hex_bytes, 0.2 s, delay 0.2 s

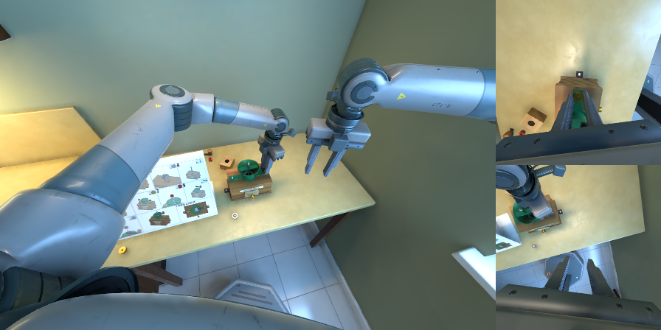R 211 392 322, 0 100 0, 98 0 -17, 44. L 79 597 499, -9 100 -2, 46 2 -89, 23. Base. Camera 713, 0 75 66, 100 0 0

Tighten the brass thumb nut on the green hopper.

800800800800800800A82800800800800800800FF7800800800
